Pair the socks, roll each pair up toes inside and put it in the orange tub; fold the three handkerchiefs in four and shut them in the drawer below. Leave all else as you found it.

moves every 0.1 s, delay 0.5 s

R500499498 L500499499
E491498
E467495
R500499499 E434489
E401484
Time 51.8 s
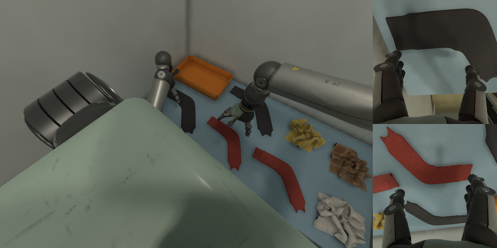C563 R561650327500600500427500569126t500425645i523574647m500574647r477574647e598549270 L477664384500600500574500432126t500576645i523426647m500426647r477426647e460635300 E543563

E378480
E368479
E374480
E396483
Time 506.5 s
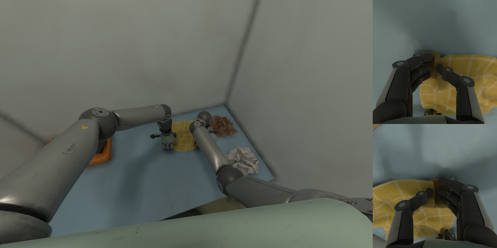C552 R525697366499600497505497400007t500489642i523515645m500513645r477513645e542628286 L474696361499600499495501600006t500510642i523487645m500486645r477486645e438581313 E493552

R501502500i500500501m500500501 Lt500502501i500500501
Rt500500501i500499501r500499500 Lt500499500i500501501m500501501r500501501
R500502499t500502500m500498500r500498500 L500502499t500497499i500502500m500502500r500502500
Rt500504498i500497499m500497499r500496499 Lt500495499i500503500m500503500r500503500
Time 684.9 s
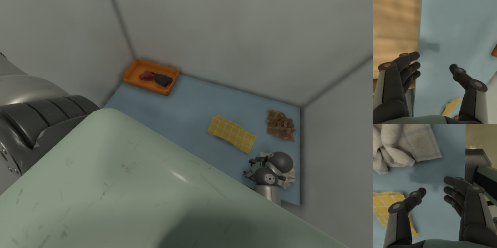C563 R586687277499600502453501412037t500472645i523526646m500526646r477526646e562636192 L439677319508593537521462590061t500541645i523461647m500461647r477461647e381555316 E531563

hold
hold
hold
hold
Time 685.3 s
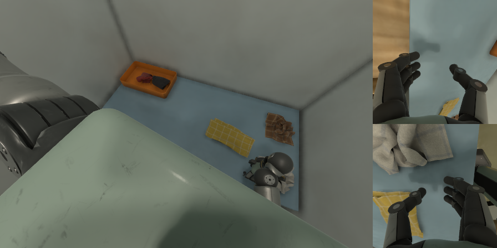C563 R586686277499600502453502412037t500472645i523526646m500526646r477526646e563636193 L439676319508593536521463590061t500541645i523461647m500461647r477461647e382554318 E531563

hold
hold
E493499
E471492
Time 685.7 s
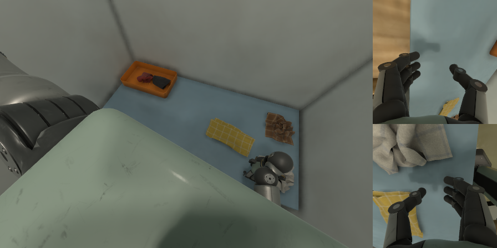C563 R586686278499600502453502412037t500472645i523526646m500526646r477526646e563636194 L439676319508593536521463590061t500541645i523461647m500461647r477461647e382554318 E531563

E438483
E408474
E390470
E392470
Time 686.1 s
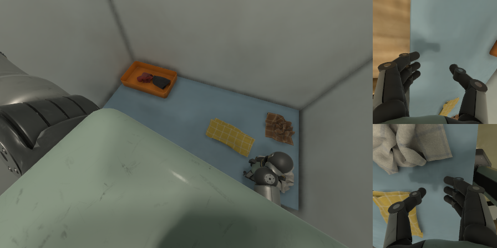C563 R586686278499600502453502412037t500472645i523526646m500526646r477526646e563636194 L439676319509593537521462590061t500541645i523461647m500461647r477461647e382554318 E531563

E412476
E447485
hold
hold
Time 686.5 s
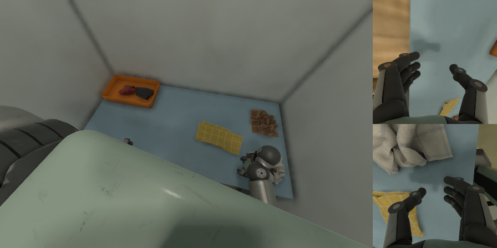C560 R575687294499600502472502404037t500472645i523526646m500526646r477526646e571637207 L423677303501593538502462593061t500541645i523461647m500461647r477461647e368555290 E519560

hold
hold
hold
hold
